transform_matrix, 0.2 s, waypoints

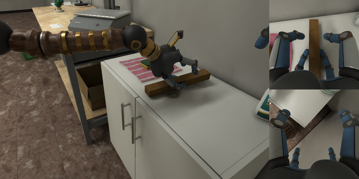R 765 -279 294, 1 2 -100, -3 -100 -2, 195, tips 0 -110 179, 109 0 179, 0 109 179, -109 0 179. L 835 94 64, 75 -12 -65, 34 -77 54, 77, tips 0 57 179, 57 0 179, 1 -39 184, -42 1 184. Camera 354 -333 414, 41 71 -57, 86 -50 0
right matrix: 0.999 -0.031 0.013 0.765 -0.031 -0.999 0.016 -0.279 0.013 -0.017 -1.000 0.294; gripper: 0.195; thumb: 0.000 -0.110 0.179; index: 0.109 0.000 0.179; middle: 0.000 0.109 0.179; ring: -0.109 0.000 0.179
left matrix: 0.563 0.340 0.754 0.835 0.624 -0.773 -0.117 0.094 0.543 0.536 -0.647 0.064; gripper: 0.077; thumb: 0.000 0.057 0.179; index: 0.057 0.000 0.179; middle: 0.001 -0.039 0.184; ring: -0.042 0.001 0.184

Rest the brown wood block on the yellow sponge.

right matrix: 0.999 -0.031 0.015 0.765 -0.031 -0.999 0.015 -0.278 0.014 -0.016 -1.000 0.294
left matrix: 0.558 0.347 0.754 0.837 0.628 -0.770 -0.110 0.106 0.543 0.535 -0.648 0.097; gripper: 0.061; middle: -0.002 -0.033 0.182; ring: -0.035 -0.001 0.183
